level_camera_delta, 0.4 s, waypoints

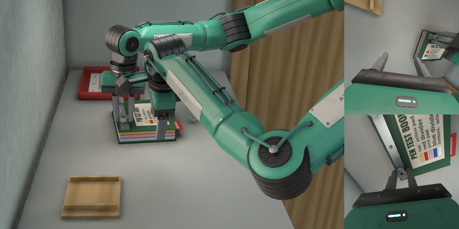R -113 604 1408, 0 100 0, 100 0 -2, 27. L -20 546 1246, -7 92 37, -18 -38 91, 75. Base. Camera 668, 1 39 92, 100 -3 0

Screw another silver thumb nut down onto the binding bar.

R501501501500485500515 L500500500500500500500 B500500500
